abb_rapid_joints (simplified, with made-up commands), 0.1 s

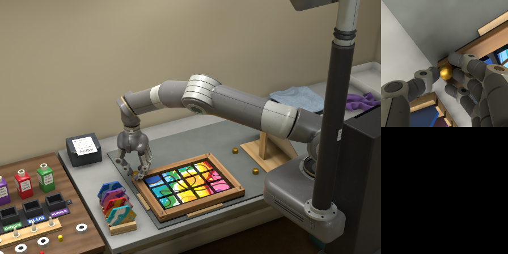R joints -41 71 -38 63 24 69 120, 713 259 67, 0 0 -100, -74 -67 -1, 19, tips 0 -20 176, 30 14 176, 0 23 179, -30 12 176. Torso joints 839. Base. Camera -825 1214 1363, 67 -53 -52, -63 -78 -1
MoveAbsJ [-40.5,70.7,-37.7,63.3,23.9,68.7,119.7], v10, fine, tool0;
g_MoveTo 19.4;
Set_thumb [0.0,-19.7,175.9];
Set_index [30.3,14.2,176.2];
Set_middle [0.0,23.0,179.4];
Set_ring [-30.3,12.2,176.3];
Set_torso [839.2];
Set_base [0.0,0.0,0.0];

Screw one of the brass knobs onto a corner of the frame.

MoveAbsJ [-43.0,72.8,-43.5,63.2,29.0,71.6,143.0], v300, fine, tool0;
g_MoveTo 4.2;
Set_thumb [0.0,-13.3,173.7];
Set_index [30.3,14.9,176.7];
Set_middle [0.0,11.4,176.3];
Set_ring [-30.3,12.6,176.4];
Set_base [-0.2,0.0,0.0];
